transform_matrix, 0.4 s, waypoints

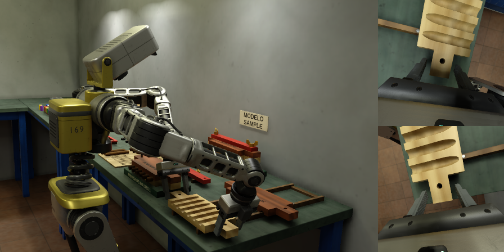R 245 -517 898, 0 39 -92, 100 1 0, 68. L 245 -221 897, -1 -38 -92, -100 1 1, 68. Base. Camera -403 -1316 1400, 52 83 -19, 85 -53 3
right matrix: -0.005 1.000 -0.003 0.245 0.921 0.006 0.390 -0.517 0.390 -0.001 -0.921 0.898; gripper: 0.068
left matrix: -0.003 -1.000 -0.009 0.245 -0.923 0.006 -0.384 -0.221 0.384 0.008 -0.923 0.897; gripper: 0.068
base: 0.000 0.000 0.000

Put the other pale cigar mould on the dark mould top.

right matrix: -0.006 1.000 -0.001 0.245 0.921 0.006 0.389 -0.517 0.389 0.001 -0.921 0.898; gripper: 0.030
left matrix: -0.004 -1.000 -0.007 0.245 -0.923 0.006 -0.385 -0.221 0.385 0.005 -0.923 0.896; gripper: 0.030
